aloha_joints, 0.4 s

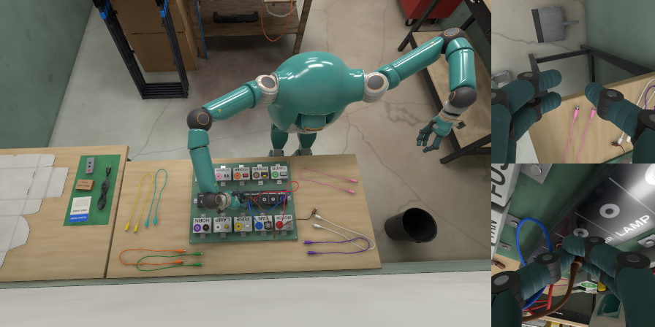R joints 112 83 -116 81 -31 71 -40, 481 -335 894, -17 54 -83, -81 -55 -19, 0, tips 0 -7 144, 12 -1 144, -12 14 148. L joints 96 139 -64 133 115 -72 -169, 319 431 1064, 33 -1 -94, 93 -16 33, 21, tips 0 19 146, 12 -18 147, -12 -18 147. Torso joints 433. Base. Camera 730 -334 1951, -38 1 -93, 4 100 -1
[1.671, 2.433, -1.116, 2.323, 2.000, -1.262, -2.942, 0.16, 0.000, 0.019, 0.146, 0.012, -0.018, 0.147, -0.012, -0.018, 0.147, 1.951, 1.448, -2.021, 1.414, -0.546, 1.237, -0.697, 0.00, 0.000, -0.007, 0.144, 0.012, -0.001, 0.144, -0.012, 0.014, 0.148, 0.433, 0.000, 0.000, 0.000]

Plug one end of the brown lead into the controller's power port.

[1.671, 2.432, -1.115, 2.322, 2.000, -1.263, -2.941, 0.16, 0.000, 0.019, 0.146, 0.012, -0.019, 0.147, -0.012, -0.018, 0.147, 1.940, 1.444, -2.020, 1.411, -0.545, 1.231, -0.704, 0.00, 0.000, 0.002, 0.140, 0.012, -0.005, 0.142, -0.012, 0.000, 0.142, 0.433, 0.000, 0.000, 0.000]
